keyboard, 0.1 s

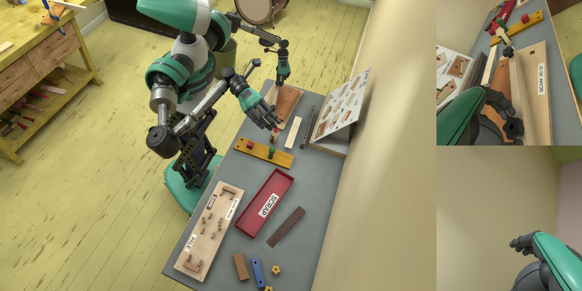R 184 764 672, 68 57 -47, -1 -63 -78, 96, tips 15 -12 123, 21 106 124, 4 106 125, -13 107 122, -28 104 102. L 377 1284 1439, -1 100 1, -6 -1 100, 38, tips 15 -21 124, 24 -73 125, 7 -74 126, -10 -43 56, -22 -42 51. Base. Camera 1375, 0 81 59, 100 0 0

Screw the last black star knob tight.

L> w1 q11 z8
